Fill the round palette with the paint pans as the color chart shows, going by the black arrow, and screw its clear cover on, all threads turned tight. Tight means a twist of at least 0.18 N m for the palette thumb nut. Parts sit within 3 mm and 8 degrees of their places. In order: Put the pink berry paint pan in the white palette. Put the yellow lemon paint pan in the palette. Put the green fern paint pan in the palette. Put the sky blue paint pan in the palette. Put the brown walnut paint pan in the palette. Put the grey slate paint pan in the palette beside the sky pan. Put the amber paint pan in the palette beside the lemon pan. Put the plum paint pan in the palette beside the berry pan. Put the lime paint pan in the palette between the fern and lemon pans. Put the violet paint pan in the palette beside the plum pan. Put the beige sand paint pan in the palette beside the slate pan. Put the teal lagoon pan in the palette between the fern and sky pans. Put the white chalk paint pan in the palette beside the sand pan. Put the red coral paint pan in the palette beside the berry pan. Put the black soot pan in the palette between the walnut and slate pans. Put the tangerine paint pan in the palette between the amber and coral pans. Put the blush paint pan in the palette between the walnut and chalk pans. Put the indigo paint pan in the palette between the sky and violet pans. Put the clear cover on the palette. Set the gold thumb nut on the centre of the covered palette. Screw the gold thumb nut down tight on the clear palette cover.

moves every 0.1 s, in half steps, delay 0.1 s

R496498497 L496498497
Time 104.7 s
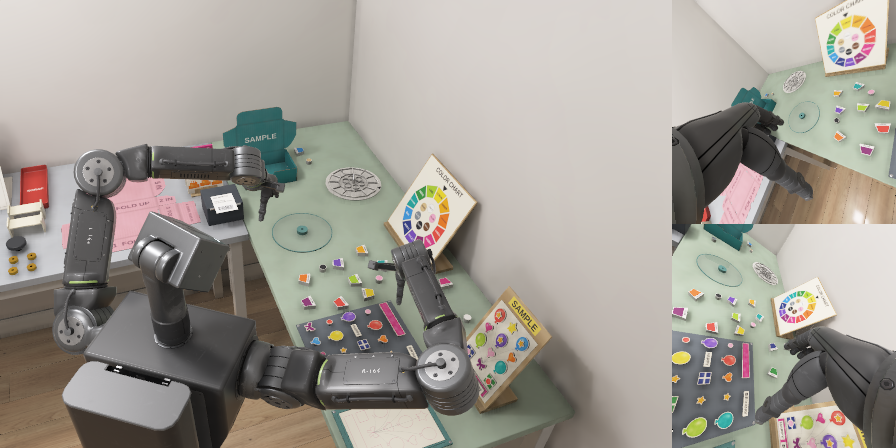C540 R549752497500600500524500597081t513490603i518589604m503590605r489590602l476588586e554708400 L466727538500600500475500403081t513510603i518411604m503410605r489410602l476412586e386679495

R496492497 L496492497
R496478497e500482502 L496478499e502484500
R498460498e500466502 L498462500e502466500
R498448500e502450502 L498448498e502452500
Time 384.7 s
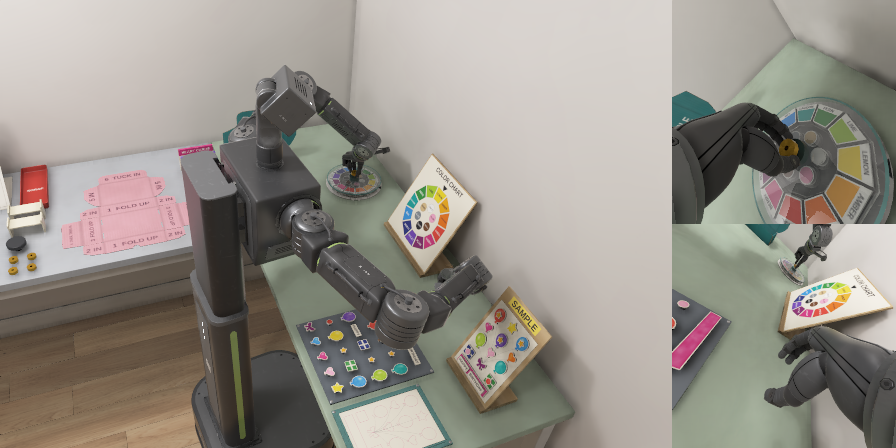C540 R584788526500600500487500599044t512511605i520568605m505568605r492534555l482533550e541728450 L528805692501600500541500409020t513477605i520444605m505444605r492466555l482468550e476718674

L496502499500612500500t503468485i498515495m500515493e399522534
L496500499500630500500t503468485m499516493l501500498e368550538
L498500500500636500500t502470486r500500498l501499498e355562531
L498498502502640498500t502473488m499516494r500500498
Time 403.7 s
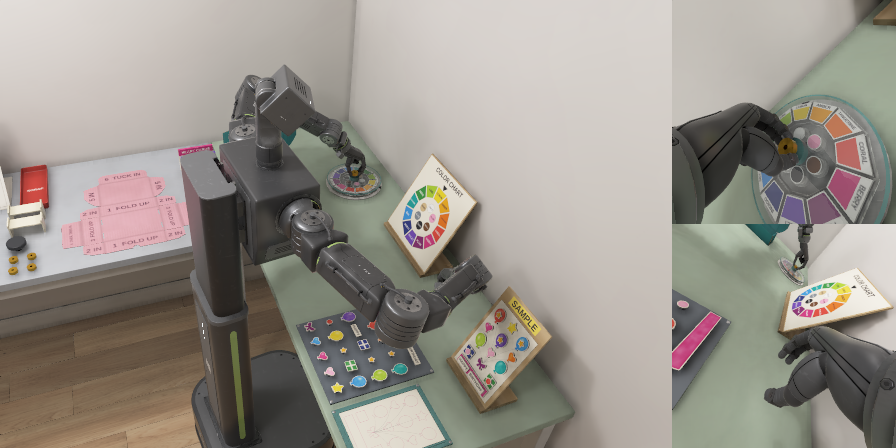C540 R584788526500600500487500599044t512511605i520568605m505568605r492534555l482533550e541728450 L527806693498600500404498471018t513475604i520444605m505445605r492466549l482467545e440726681

L500498502498596498500
L500498500498604498500t501483495i499509498m500509497r500499499l500499499
L500498498498618498500t501478492i499512496m499512495
L501498496497628495500t501474490i498514496m499514495
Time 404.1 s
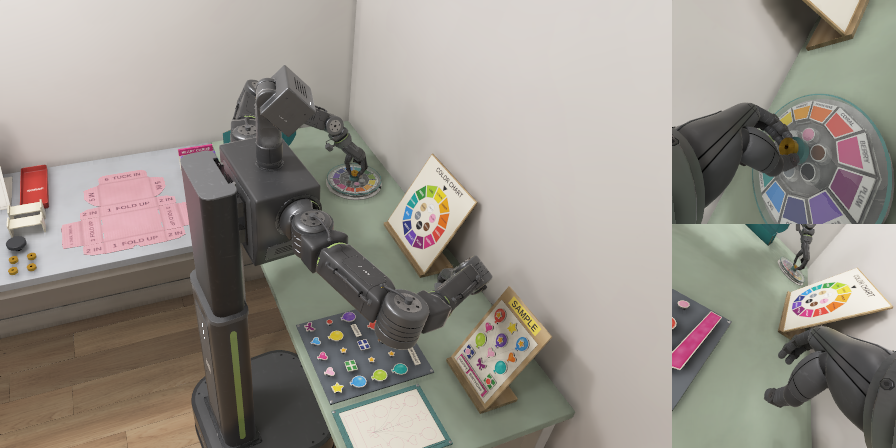C540 R584788525500600500488500599044t512511605i520568605m505568605r492534555l482533550e541728450 L527806693498600501403498525018t514475604i520444605m506445605r492465548l482466543e441730681

L501498496497626495500t501475490m499513495
L501498496496610497500t500477491i498513496
L499498496498580498500t500479492i499512497m500511496
L499496496500548500500t500481493i499509497m500509496
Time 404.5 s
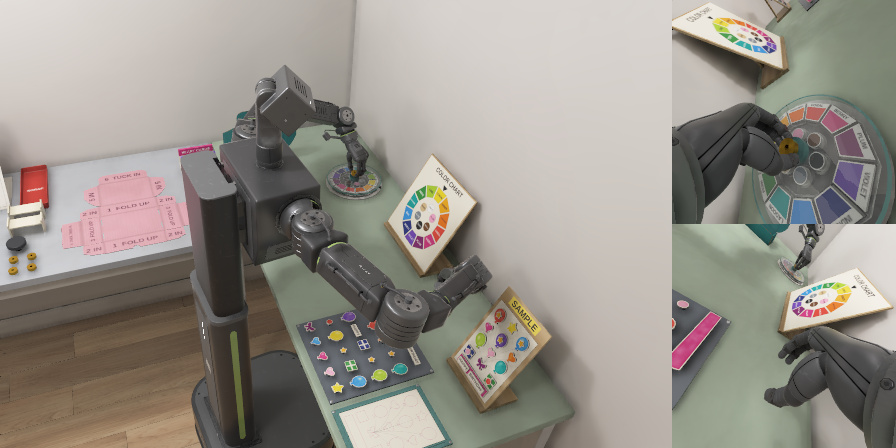C540 R584788526500600500487500599044t512511605i520568605m505568605r492534555l482533550e541728450 L528806693500600500439500579017t514475604i519445605m505446605r492464547l482465543e453736680

Lt499484495i499508498m500507497
Lt499487496i499506498m500506498r500499499
Lt499489497i499505499m500505499
L498498498t499489497i499504499m500504499
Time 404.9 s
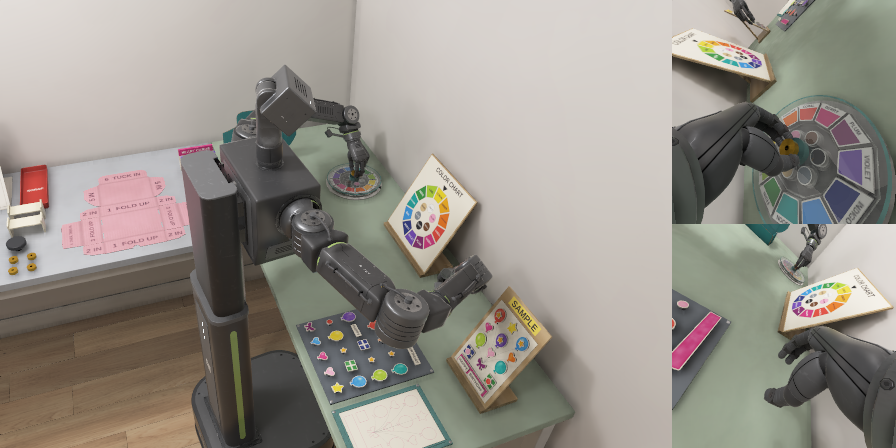C540 R584788526500600500487500599044t512511605i520568605m505568605r492534555l482533550e541728450 L528806693500600500451500587018t513476604i520445605m505446605r492464547l482465543e458738679

Lt499492498i500503499m500503499
L498498498500498500500t500497499i500501499m500501499
L498496498500492500500t500501500i500499500m500500499
L496496497500472500500m500499500e473486505
L497496495500446500500t500501500i500498500m500498500
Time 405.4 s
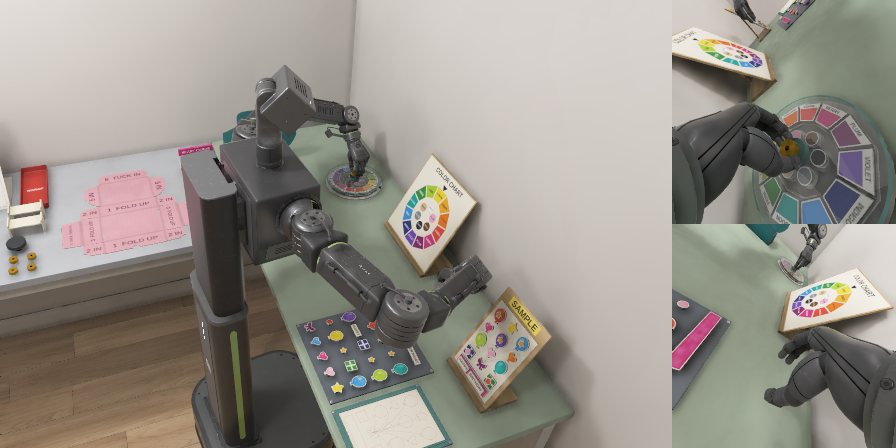C540 R584788526500600500487500599044t512511605i520568605m505568605r492534555l482533550e541728450 L528806693500600500449500586021t513478605i520444605m505445605r492464547l482465543e458738679

L496496497500412500500t500501500i500497500m500497500
L496496497500388500500t500505500i500494500m500493500r500501501l500500501
L496498499500380498500t500506499i500494500m500493500r500502503l501502502
L498498498501382496500t500505500i500496500r500502506l500502504e438464504
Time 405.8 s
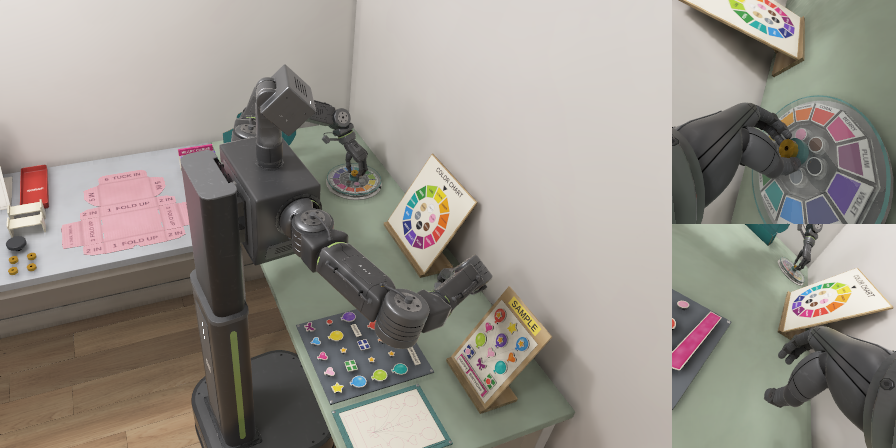C540 R584788526500600500487500599044t512511605i520568605m505568605r492534555l482533550e541728450 L527806693498600501415498552029t513482605i520440605m505441605r492464547l482465543e448734681

L498496498499390496500t500502500r500502504l500501503
L499496494499398496500r500500502l500500502e472476498
L499496494497402495500r500500502l500500501
L501496494499396496500l500500501
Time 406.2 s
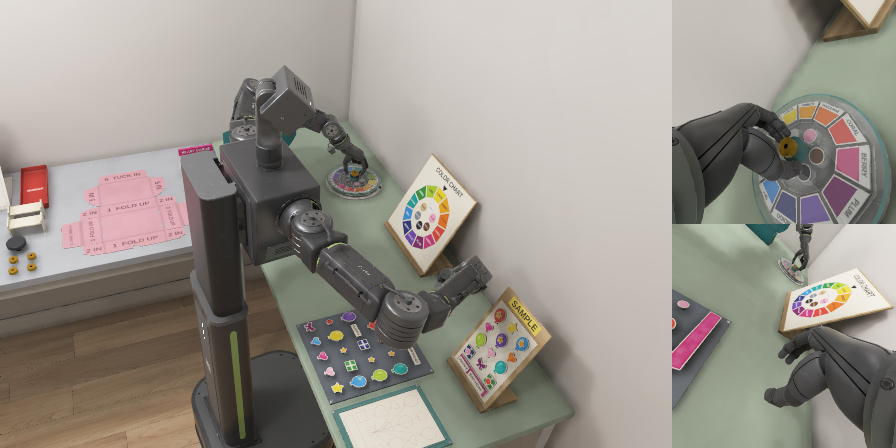C540 R584788526500600500487500599044t512511605i520568605m505568605r492534555l482533550e541728450 L527806693498600500400498493035t513485605i520437605m505437605r492466552l482467547e439729681

L502496498501386496500r500501502l500500501
L504494503503376496500r500500502l500500501
L505494505503366495500l501500503
L503494505505360497500
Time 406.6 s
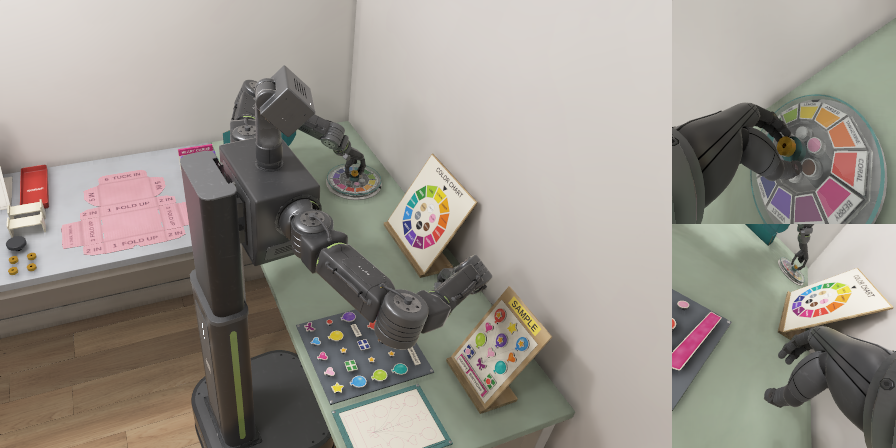C540 R584788526500600500487500599044t512511605i520568605m505568605r492534555l482533550e541728450 L527806692499600499423498436035t513485605i520437605m505437605r492466554l482467548e439730681

L502496502504356499500e597516495
L500500498502360500500e625484489
Re502500502 L499500496502366500500e646440477
L498496500502376502500e648414465
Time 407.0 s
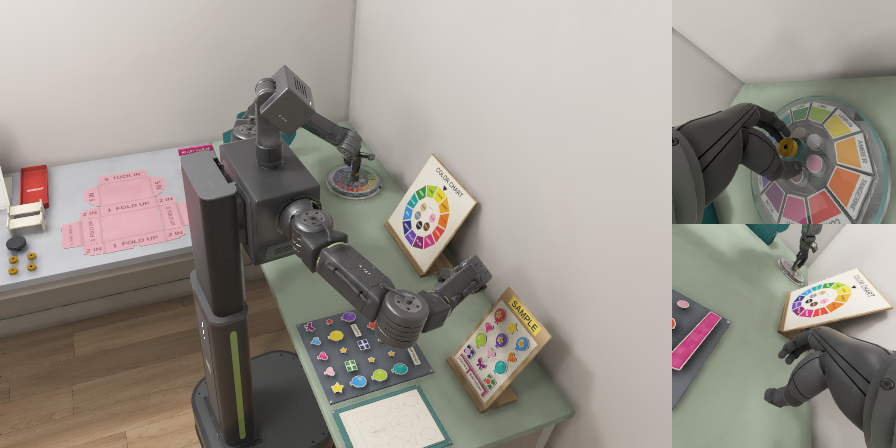C540 R584788526500600500487500599044t512511605i520568605m505568605r492534555l482533550e541728450 L528806692501600498491498400035t513485605i520437605m505437605r492466555l483467550e453732681

L495490505504390503500e633420458
L496488507504412503500e600440459
L497490505504444503500
hold
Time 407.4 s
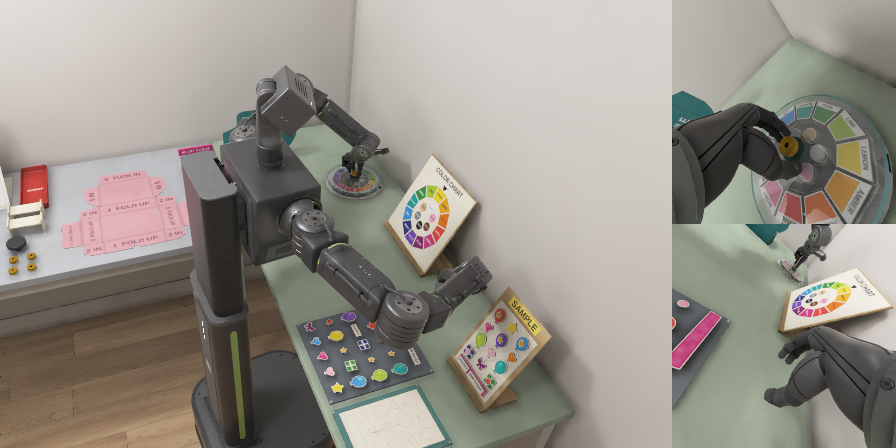C540 R584788525500600500487500599044t512511605i520568605m505568605r492534555l482533550e541728450 L528806692501600500547499412035t513485605i520437605m505437605r492466555l483467550e474721675

hold
L498498500
hold
Lt500498500i500501500m501502500
L498500500500502500500t500494500i500504500m501505500
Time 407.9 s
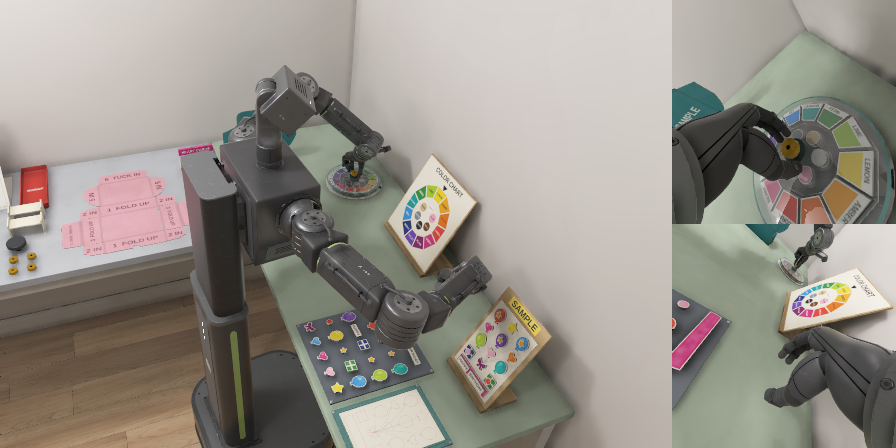C540 R584788526500600500487500599044t512511605i520568605m505568605r492534555l482533550e541728450 L528805692500600500553500415035t513485605i520437605m505437605r492466555l483467550e478719674

L498500502
L498500502500504500500t500495500i500504500m500505500
L498500502500506498500t500495500i500504500m500505500
L498500500500510498500t500496500i500504500
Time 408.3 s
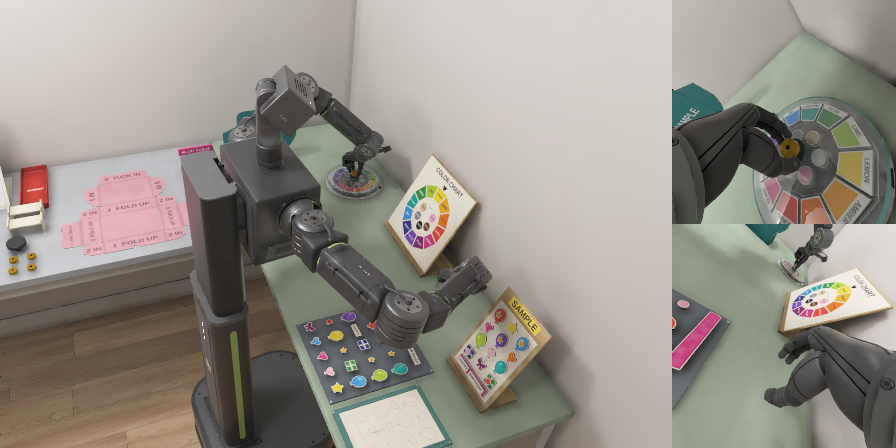C540 R584788526500600500487500599044t512511605i520568605m505568605r492534555l482533550e541728450 L528806693500600500552500415024t513479605i520441605m506442605r492466555l483467550e478719674

L498502500500514500500i500504500
L498502500500532500500t500492497m499504498l500500499
L498502500500552500500t502481493i499508498m499510496r500500498l500500498
L498502500500582500500t502474489i499512496m499513494
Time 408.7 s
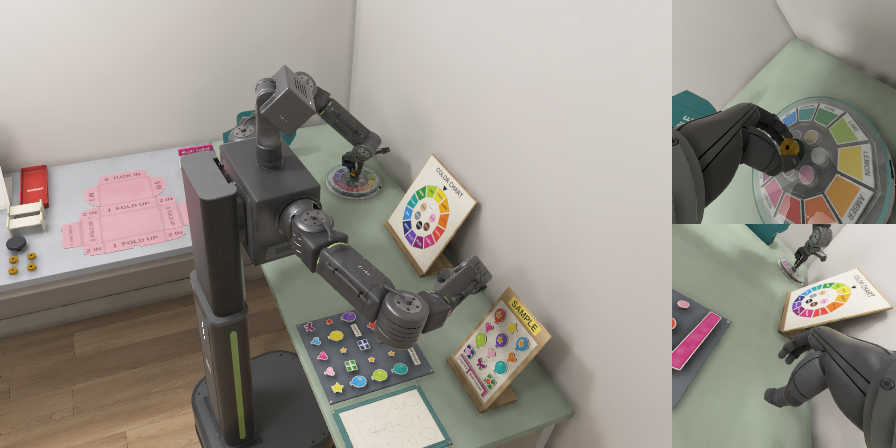C540 R584788526500600500487500599044t512511605i520568605m505568605r492534555l482533550e541728450 L528806693500600501542500409019t513476604i520443605m505445605r492466555l482467550e476718674

L498502500498608500500t502478491i499511496m500511495r500500498l500500498e403516533
L498502500498626500500t502479492m500510496r500500498l501500498e370542539
Re501500504 L498500500500636500500t502477491i498512496m500512495r500500498e352564533
L498500502502638498500t502475490i498514496m500514495r500500498l500500498e363554521
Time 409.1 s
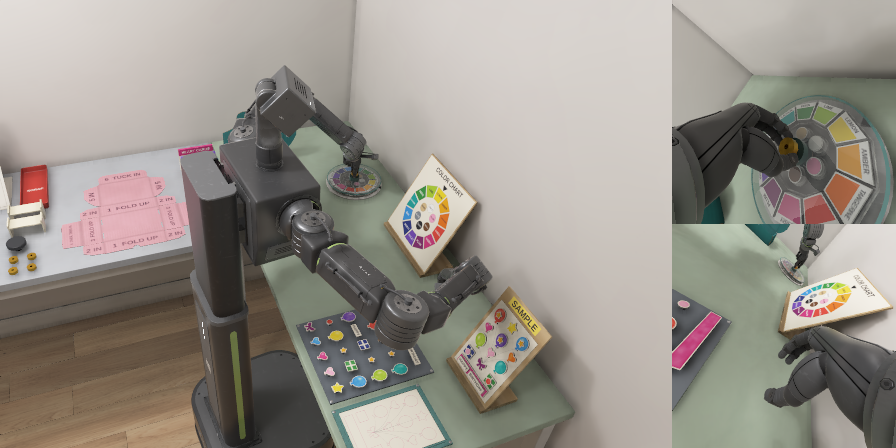C540 R584788526500600500487500599044t512511605i520568605m505568605r492534555l482533550e541728450 L527806692500600499484499401017t513474604i520444605m505445605r492466552l483467547e463720679

Re502500500 L498500500502640498500r500500498l500500498e380542508
L498500500502634498500t503476490i498513496m500513495r500500498
L498500500500628498500t502478492i497510497m500511496r499500498l500500498
L498500500498616498500t502482493i497509497m501510496r499500498
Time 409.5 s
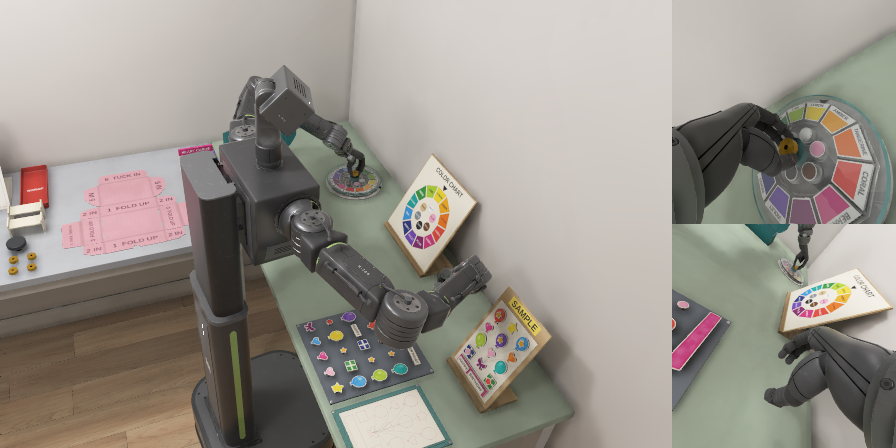C540 R584788526500600500487500599044t512511605i520568605m505568605r492534555l482533550e541728450 L527806692498600500420499440016t512474604i521445605m504445605r492466550l483467545e443727681

L500500500499602496500t502484495i498508498m501509497e494496501
Re502498500 L500500502501592496500t502486496i499508498m501509497r500499499l500499499e498518500
L500500502501594496500r500499499e506540499
L500500500498604498500i498507498
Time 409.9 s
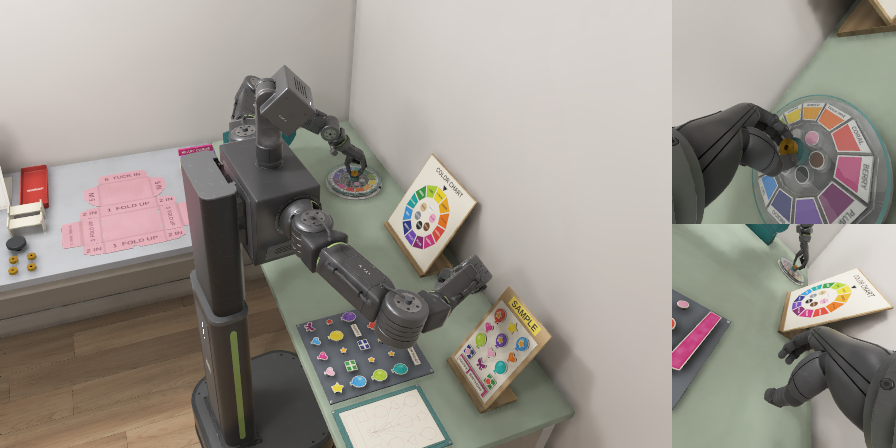C540 R584788526500600500487500599044t512511605i520568605m505568605r492534555l482533550e541728450 L527806693499600501400499494017t513475604i520445605m504445605r492466548l482466544e440727681

L500500498496616497500t500486496m501508498r500499499l500499499
L501500496496626497500
L501500496495626497500
L501500494495612497500
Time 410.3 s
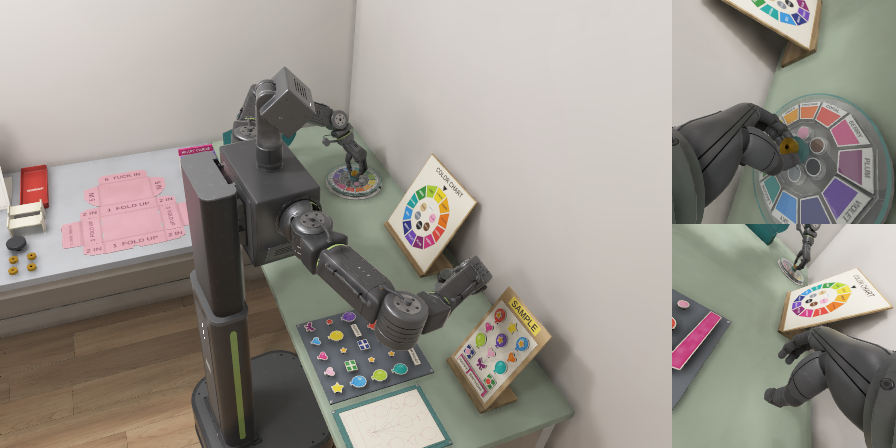C540 R584788526500600500488500599044t512511605i520568605m505568605r492534555l482533550e541729450 L527806693499600502417498555018t514475604i520444605m505445605r492465547l482465543e445734681

L499498494496584499500e586516489
L499500496498550500500t499487496m500507497r500499500
Lt499487496i499507498m500506498
hold
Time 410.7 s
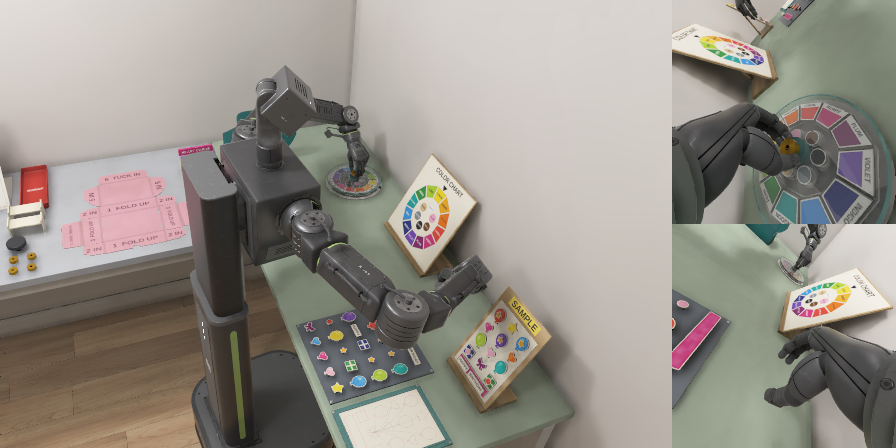C540 R584788526500600500487500599044t512511605i520568605m505568605r492534555l482533550e541728450 L528806693501600501449500586018t514476604i520444605m505446605r492464547l482465543e457737679

Lt499487496m500505498
Lm500506498
Lt499489497i499505499m500505498
L497498495498498500500t500496499i500502499m500502499
L497498495500494500500t500501500i500499500m500499500
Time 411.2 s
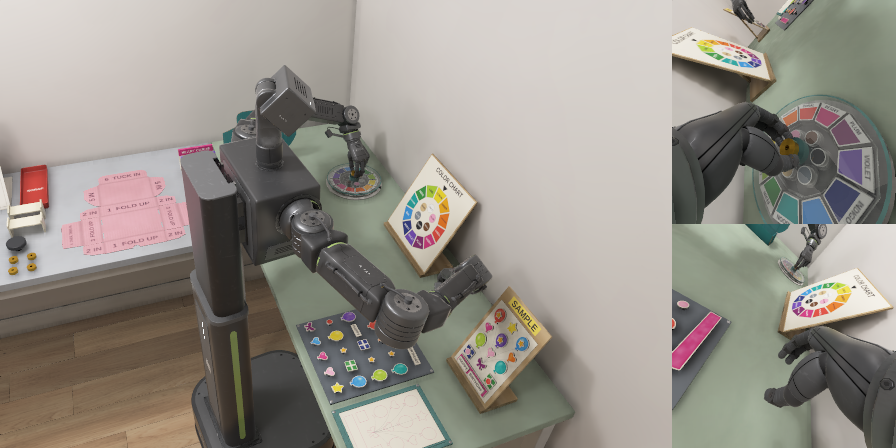C540 R584788526500600500487500599044t512511605i520568605m505568605r492534555l482533550e541728450 L528806693500600501450500587018t513476604i520444605m505446605r492464547l482465543e459737679

L497498495500476500500t500501500i500498500
L497498495500452500500t500501500i500497500m500498500
L495498495500420500500t501501500i500497500m500497500
L496498497500394500500t501504500i500495500m500493500r500500501l500500501e413474507
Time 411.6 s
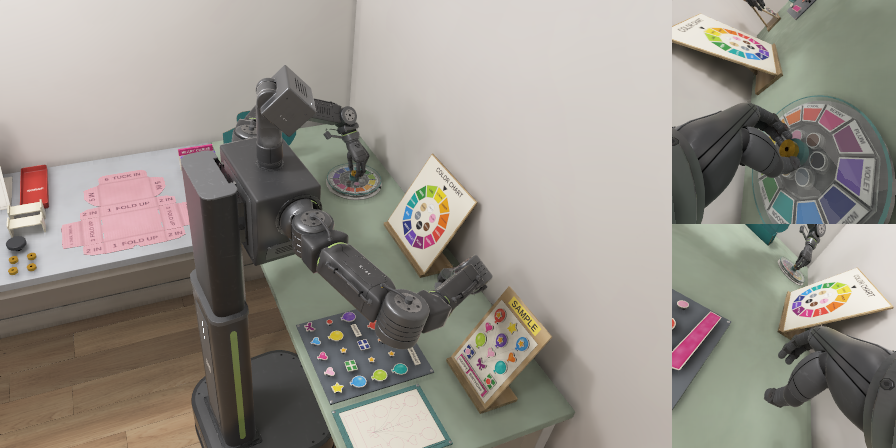C540 R584788526500600500487500599044t512511605i520568605m505568605r492534555l482533550e541728450 L528806692500600501437499578023t512479605i520442605m505444605r492464547l482465543e455736680

Re501502504 L496496497500382498500t501506499i500495500m500493500l500501503
L498496498498380498500r500502505e434462503
L500496498499386496500t499503500r500501503l501502505
L501496496499396496500r500503504l500500503
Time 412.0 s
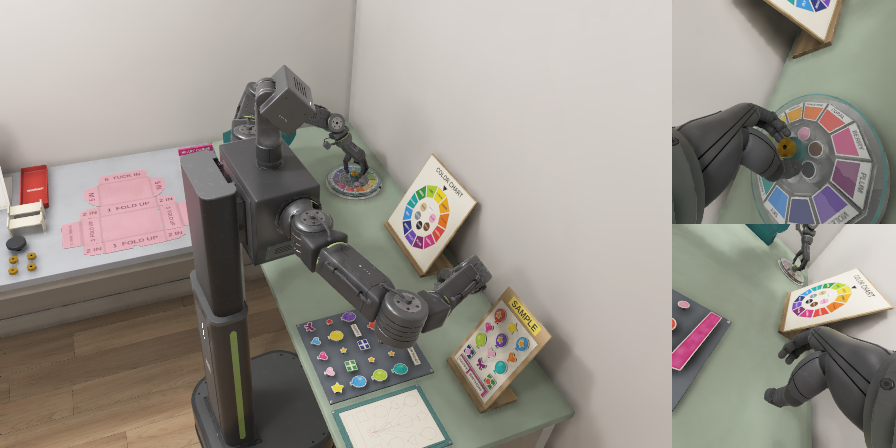C540 R584788526500600500487500599044t512511605i520568605m505568605r492534555l482533550e541728450 L527806693498600501403497524035t513485604i520437605m505437605r492465550l481466545e442732681

Re502498502 L501496494499402496500r500502503e476496499
L501496494499396496500t500499500r500501503l500500501
L500496498501384496500r500499503l501501502
L501494504503374495500
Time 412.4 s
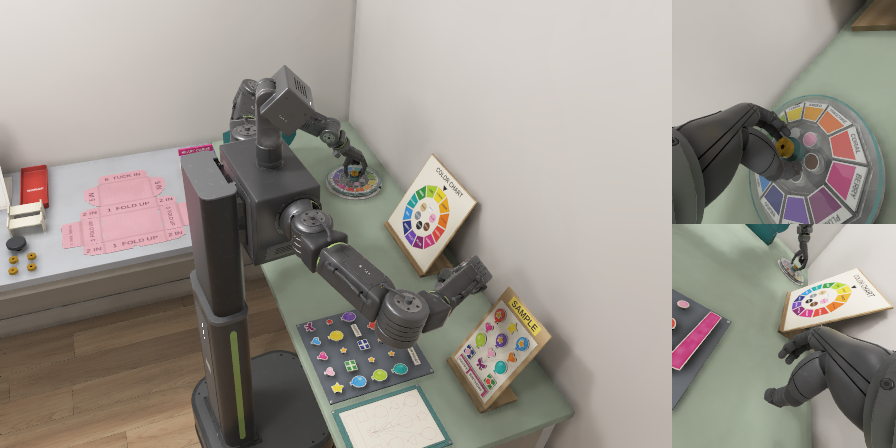C540 R584788526500600500487500599044t512511605i520568605m505568605r492534555l482533550e541728450 L527806691497600499405497468035t512485604i520437605m505437605r492467554l482467548e438730681

L503494505503370495500
L503494505505382495500
L502496502505404497500e566510499
L500498502502438498500
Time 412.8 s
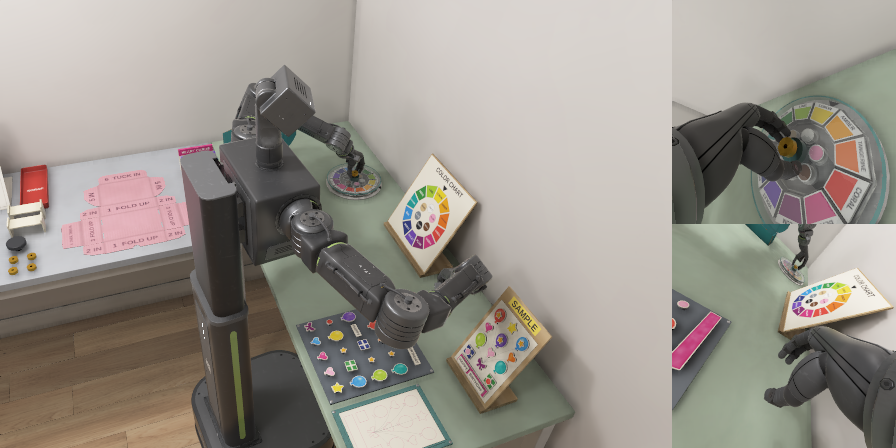C540 R584788526500600500487500599044t512511605i520568605m505568605r492534555l482533550e541728450 L527806692500600499447499415035t513485604i520437605m505437605r492466556l482467550e443733681

L498498502502466500500
hold
hold
hold
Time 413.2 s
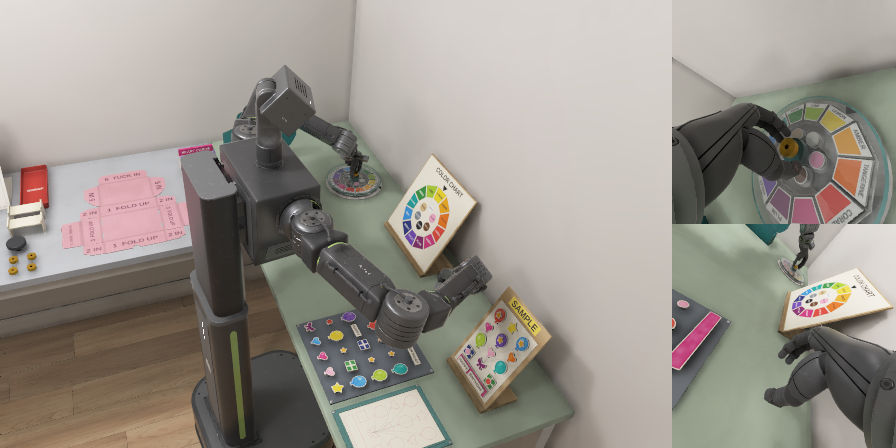C540 R584788526500600500487500599044t512511605i520568605m505568605r492534555l482533550e541728450 L527806692500600500465500406035t513485604i520437605m505437605r492466556l482467550e448733681

hold
L500498500500502500500t500495500i500505500m500505500
L500498502500504500500i500509500
L500498502500506500500i500504500m500505500
L500500502500506500500t500496500i500504500m500505500
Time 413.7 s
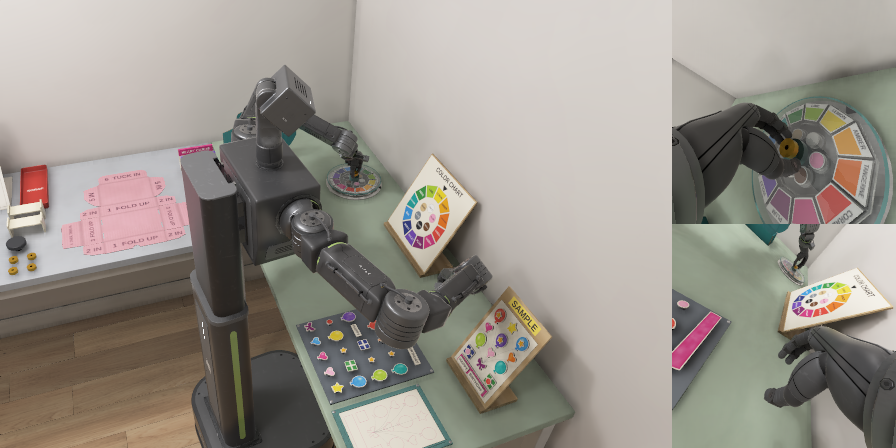C540 R584788526500600500487500599044t512511605i520568605m505568605r492534555l482533550e541728450 L528806692500600500464500407026t513481604i520443605m505441605r492466556l482467550e449733681

L500500500500510500500t500496500i500499500m500505500
L498502500500516500500t500496500
L498502498500528500500t500497499i500501500m500502499
L498502498500544500500t501484495i499508498m500508497r500500498l500500499
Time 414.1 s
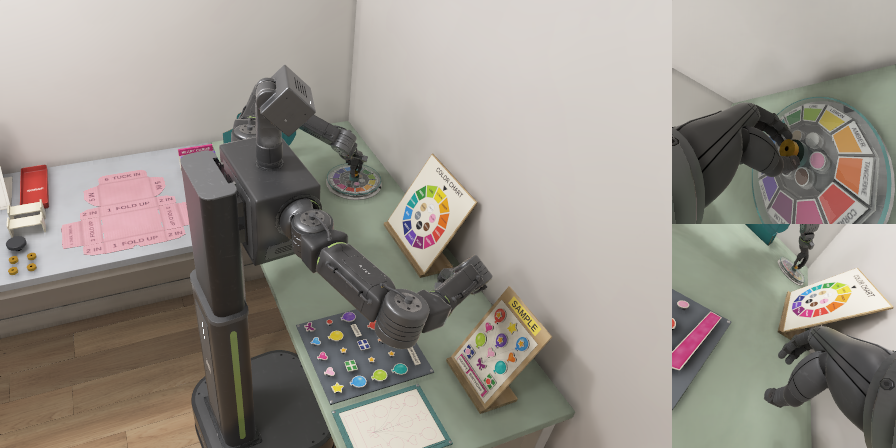C540 R584788526500600500487500599044t512511605i520568605m505568605r492534555l482533550e541728450 L528806693500600500458500409022t513478605i520442605m505444606r492466556l482467550e448733681

L498500500500566500500t503472488i498515495m500514493l500500498
L498500500500584500500t504467484i498517494m500517492r500500497e453484501
L498500500500596498500i498515495l501500498
L496500499498602500500t502471487r500500498l501499498
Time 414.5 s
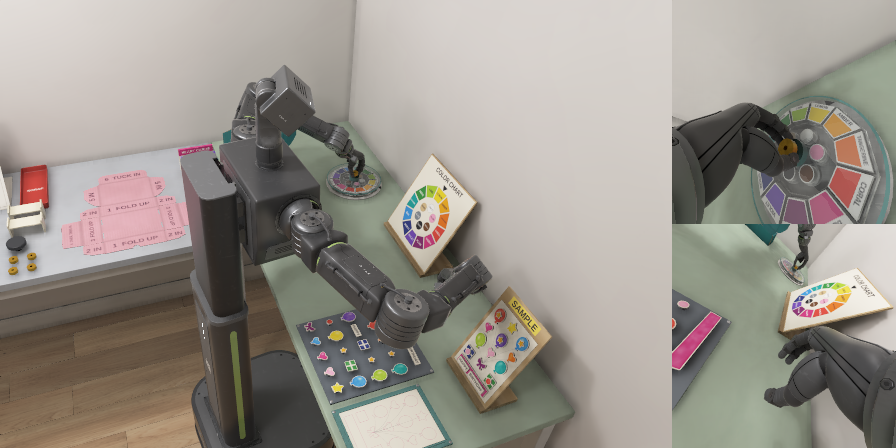C540 R584788526500600500487500599044t512511605i520568605m505568605r492534555l482533550e541728450 L528806692499600500428500431016t514474604i520447604m506445605r492466553l482467548e442732681

L498500500498600500500i497513496r500500498
L498500500500598498500t501475489i498511496m498514494r500500498l500500498
L498498502500596498500t501480492i498509497m498511496r500500498l500500498
L500498502500594498500t500484494i499507498m499510497r500500498
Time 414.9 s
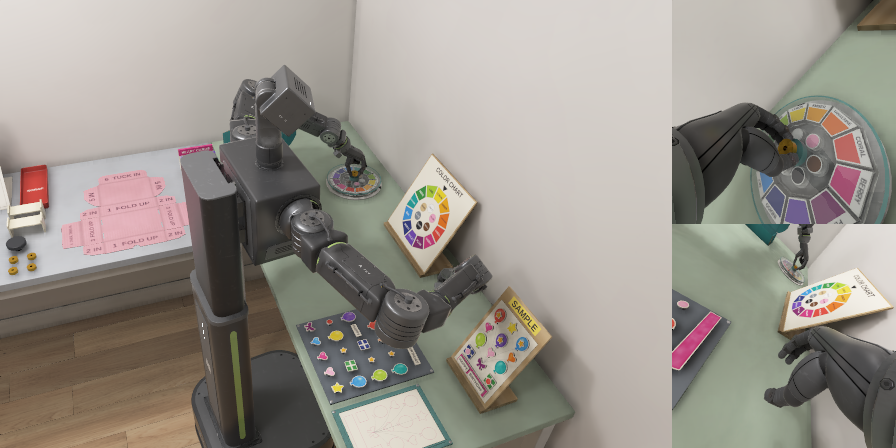C540 R584788526500600500487500599044t512511605i520568605m505568605r492534555l482533550e541728450 L527806692499600500402499480016t513474604i520447605m505445605r492466551l483467546e438730681

L500498502500596498500t500486495i499506498m500509497r500500498l500500498
L500498500499600496500t499487496r500499498l500499498
L500498498498604498500t497488496i499506498m500508497
L500498498496606497500t497486496i499507498e572526496
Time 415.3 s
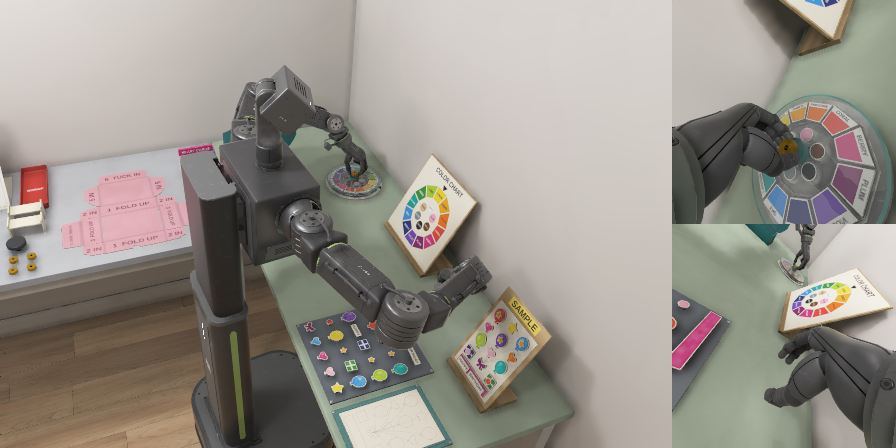C540 R584788525500600500487500599044t512511605i520568605m505568605r492534555l482533550e541728450 L527806693499600501406499533017t515475604i520446605m504445605r492466548l482466543e441732681

L500498498496598497500t497482494i498509498m500510497r499499499l500499500
L501498496498582500500t498478492i498510497m500512496
L501498496498558500500t498477491i498511497m500512495
L501498496500534500500t497478492m500511495r500499499
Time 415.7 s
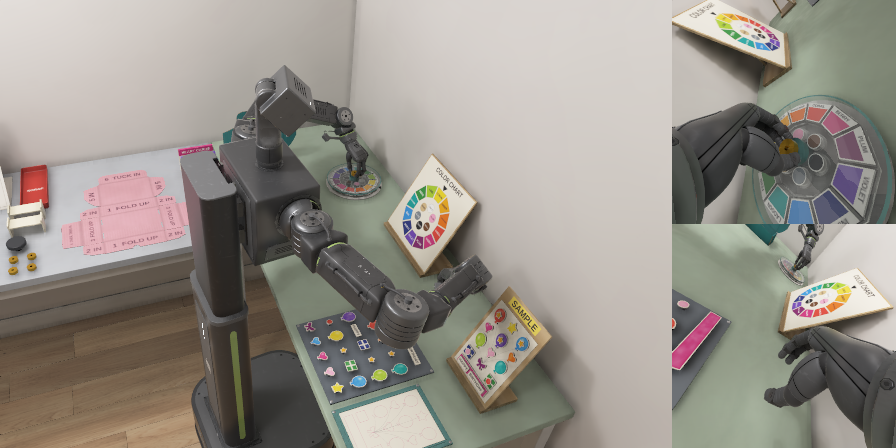C540 R584788526500600500487500599044t512511605i520568605m505568605r492534555l482533550e541728450 L527806693501600501434500575016t516475604i520446605m504446605r491465547l482465543e452736680

Lt495480493i499509497m500509496
Lt494482494i499508498m500508497
Lt494485495i499506498m501507497
Lt493487496i500505499m501505498
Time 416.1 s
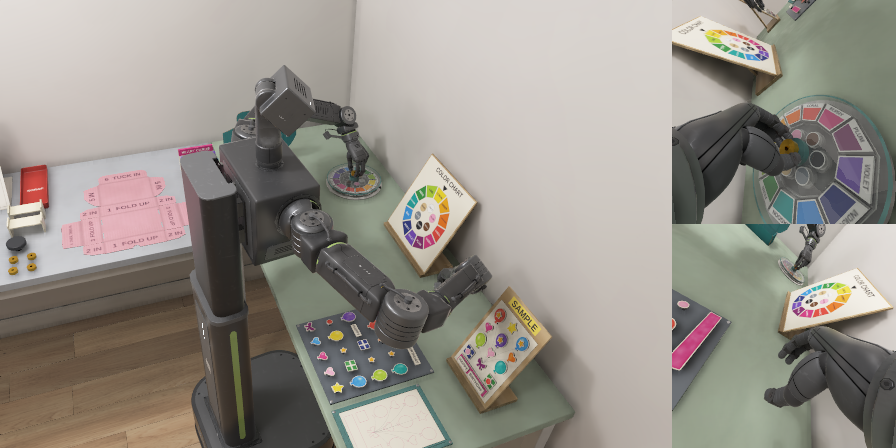C540 R584788526500600500487500599044t512511605i520568605m505568605r492534555l482533550e541728450 L527806693501600501442500581017t516476604i520446605m504446605r492464547l482465543e455737680

Lt495491498i500503499m500504499
L498498498498498502500t499497500i500501500m499501500
L499498496498492502500t501500500i499500500m499500500
L499498496498472502500t500501500i499499500m500499500
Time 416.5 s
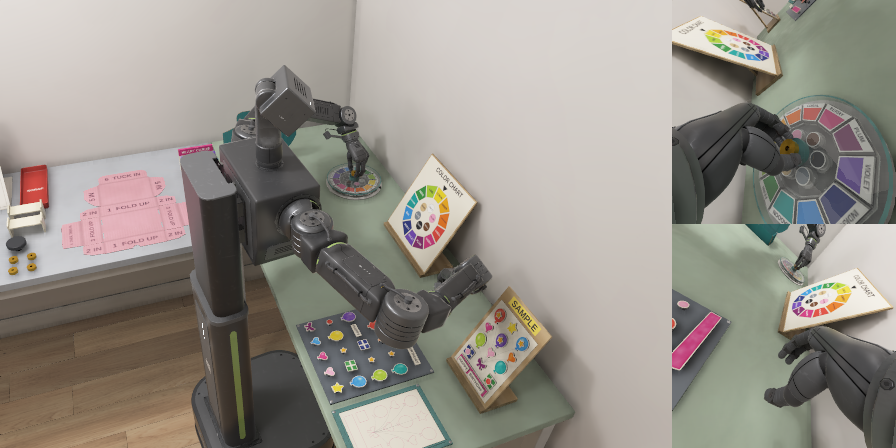C540 R584788526500600500487500599044t512511605i520568605m505568605r492534555l482533550e541728450 L528806693501600501441500581019t516477605i520445605m504446606r492464547l482465543e455737680

L499498496500450502500t499501500i500498500m500498500
L496498497500420500500t499501499i500497500m500497500e433476507
L496498497500398500500t499505499i500493500m500493500r500500501l500500501
L496498499500388498500t498507499m500493500r500501503l500502502
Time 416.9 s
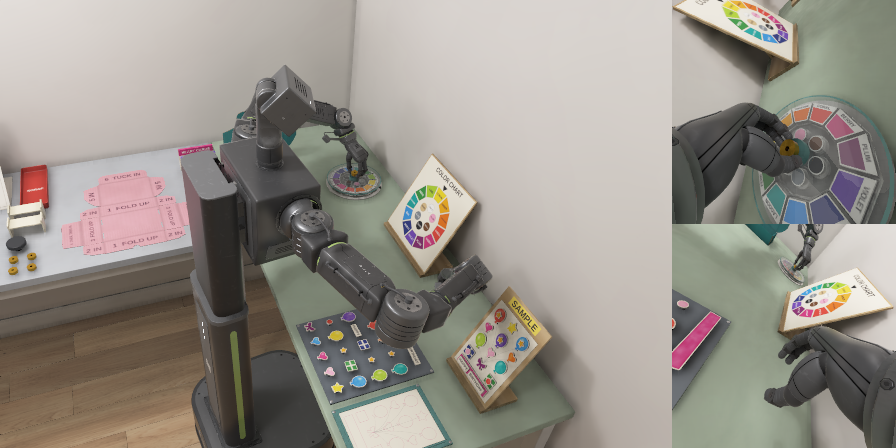C540 R584788526500600500487500599044t512511605i520568605m505568605r492534555l482533550e541728450 L528806693499600501420499559023t516479605i520443605m504443605r492464547l482465543e449735681

L498498498500388498500t498505500i500495500m501495500l501503503
L501496496499394496500t498502500r500502505l500501504
L501496494497400495500r500500504l500500503
L501496494497400495500t499500500r500500503l500500502
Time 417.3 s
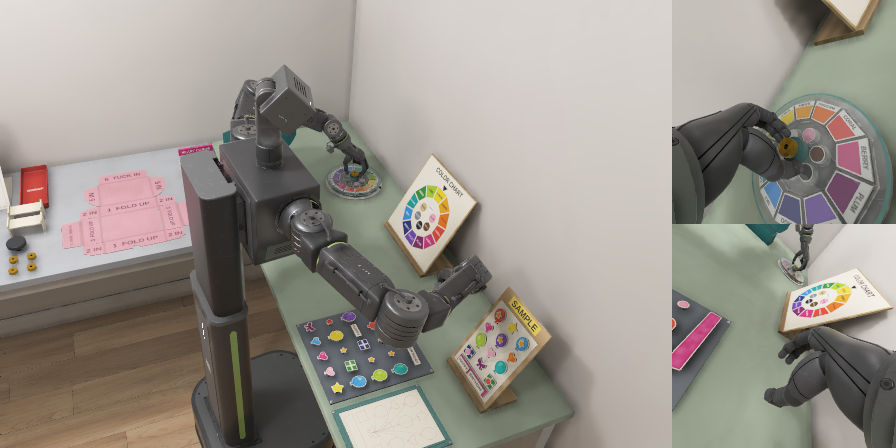C540 R584788526500600500487500599044t512511605i520568605m505568605r492534555l482533550e541728450 L527806693498600501400498502035t514485604i520437605m505437605r492466551l482467547e440730681

L501496496499396496500r500500502l501501502
L502494500501386496500r500500502l500500501
L504494503503380496500l500500502
L503494505505374497500r500500501
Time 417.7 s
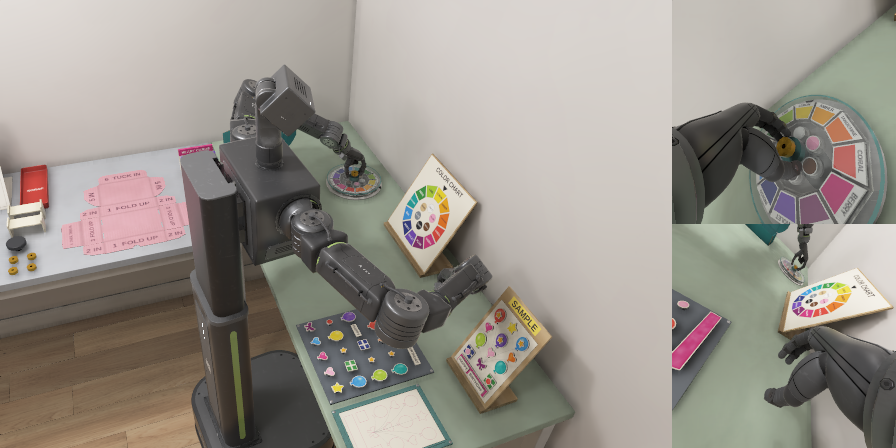C540 R584788526500600500487500599044t512511605i520568605m505568605r492534555l482533550e541728450 L527806692498600499416498446035t513485604i520437605m505437605r492466554l482467549e439730681

L501496504505372497500e578510500
L500496502502382498500
L500498500502398498500e581502494
L498498500502426500500e569492494
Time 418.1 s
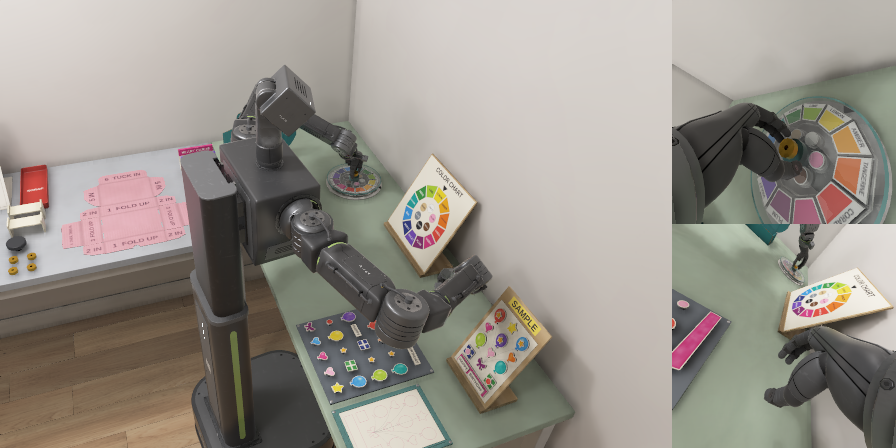C540 R584788526500600500487500599044t512511605i520568605m505568605r492534555l482533550e541728450 L528806692501600499468500405035t513485604i520437605m505437605r492466555l482467550e448732681

hold
L498498500502480502500
hold
L498498500
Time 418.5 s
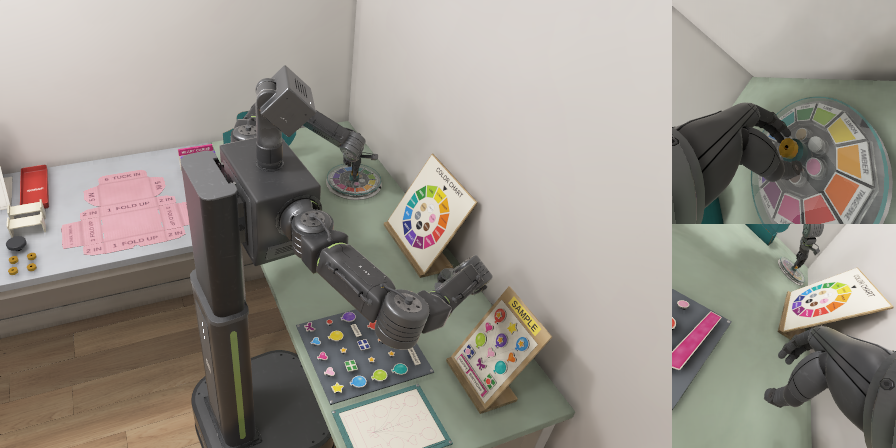C540 R584788526500600500487500599044t512511605i520568605m505568605r492534555l482533550e541728450 L528806692501600500493500400035t513485604i520437605m505437605r492466555l482467550e456731680

hold
Lt500497500i500503500m500503500
L498498502t500492500i500508500m500505500
L497498504t500490500i500505500m500505500
L497500505500502500500t499496500i500505500m500506500e502488500
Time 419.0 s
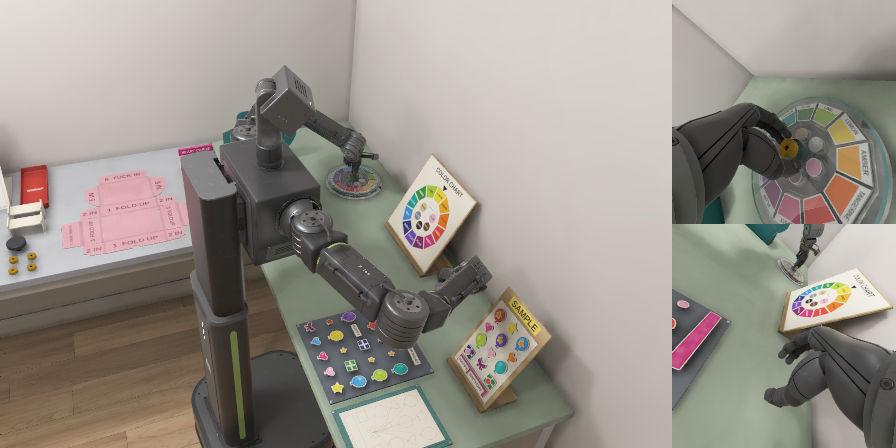C540 R584788526500600500487500599044t512511605i520568605m505568605r492534555l482533550e541728450 L528806692500600500494500400027t513480604i520442605m505441606r492466555l482467550e457731680

L497500504t499497500i500504500m500505500e506490499
Lt500497499i500502499m500502499e506492499
L498500502500502500500t501485496i499506498m500506497r500500499l501500498
L498502500500504500500t502475491i499510496m499510495r500500497
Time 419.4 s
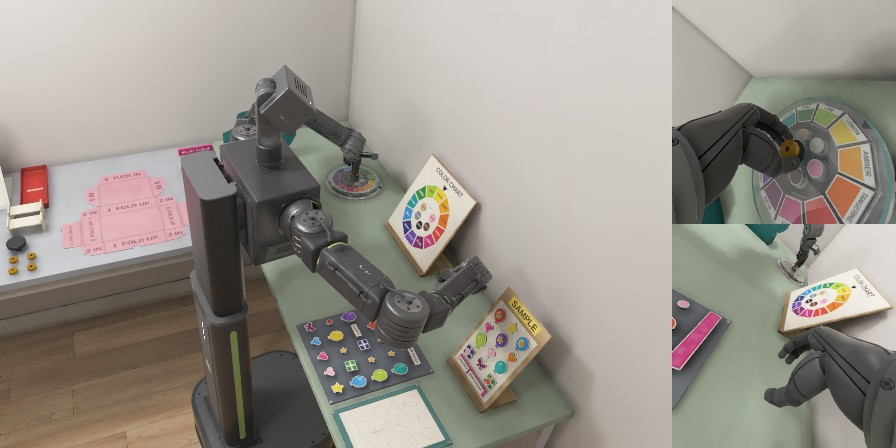C540 R584788526500600500487500599044t512511605i520568605m505568605r492534555l482533550e541728450 L528806693500600500493500400021t513478604i520445605m505445605r492466555l482467550e457730680

L498502500500508500500t502472489i499512496m499512495
L496502501500516500500t503470487i498513495m499513494l501500498
L496502501500528500500t503468485i498515495m500514493r500500498
L496502501500546500500t503468484i498515494m500515493r500500498l500500498
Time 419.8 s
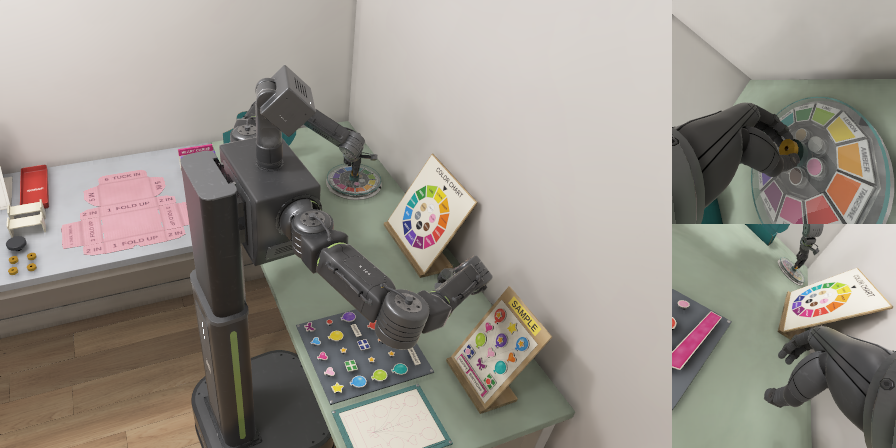C540 R584788525500600500487500599044t512511605i520568605m505568605r492534555l482533550e541728450 L528806693500600500487500401016t514475604i519446604m504446604r492466552l483467548e457729680

L498502502500560500500t502467484i498517494m500516493r500500498l500500498
L498502502500568498500t500469485m500515494r500500498l500500498
L498502502500572498500t497471487i497516495m501513495r500500498
L498502502500574500500t496473489i498514496m501510496r500500498l500499498
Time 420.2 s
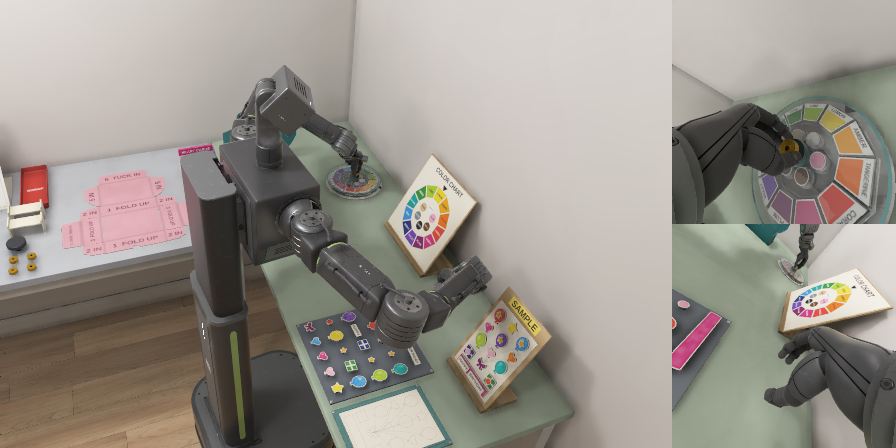C540 R584788526500600500487500599044t512511605i520568605m505568605r492534555l482533550e541728450 L528806693500600500457500410015t518475604i520447605m504448604r492466550l482467545e450729681

L498502502500576500500t494476490i499512496m500509496
L498502500500576500500t493480493i499510497m500507497r500499498
L498502500500574498500t492483494i499508497m500505498l500499499
L498502502500564498500t491486495m501504498
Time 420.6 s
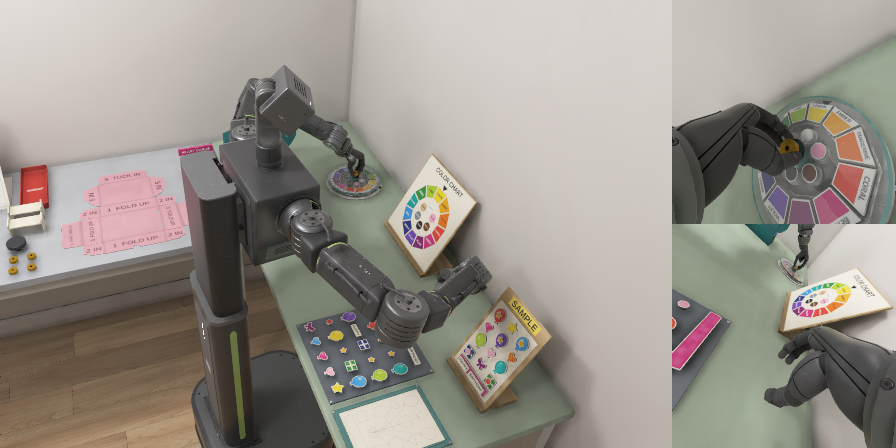C540 R584788526500600500487500599044t512511605i520568605m505568605r492534555l482533550e541728450 L528806693500600500424500435016t518475604i520446605m504447604r492466548l482466544e442729681

L498502500500552498500t489486496m501504499r499499499e492490500
Re500502502 L500502500500534498500t491483494i499511497m501505498l500499500
Lt497477491i498515495m500507497
Lt498476491m500506498r500499500
